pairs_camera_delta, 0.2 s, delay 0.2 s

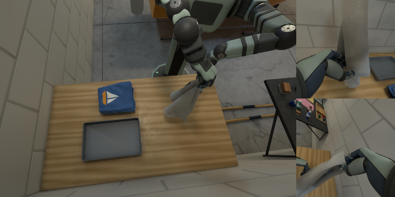R 198 -63 527, 7 43 90, 75 58 -33, 0, tips 14 34 103, 18 47 105, 4 46 104, -10 41 103. L 202 -31 767, -77 44 46, -32 -89 31, 27, tips 12 -20 104, 18 -58 105, 3 -59 105, -11 -60 102. Base. Camera 982, 3 -35 -94

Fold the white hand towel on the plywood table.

R: position x=+0 y=+0 z=+0 thumb thumb_x=+1 thumb_y=+12 thumb_z=-5 index index_x=-1 index_y=-10 index_z=-4 middle middle_x=+0 middle_y=-2 middle_z=-1 ring ring_x=+0 ring_y=+0 ring_z=+0 | L: position x=-14 y=-1 z=+7 grip=+1 thumb thumb_x=+0 thumb_y=+0 thumb_z=+0 index index_x=+0 index_y=+0 index_z=+0 middle middle_x=+0 middle_y=+0 middle_z=+0 ring ring_x=+0 ring_y=+0 ring_z=+0 | base forward=+0 left=+0 turn_left=+0.0
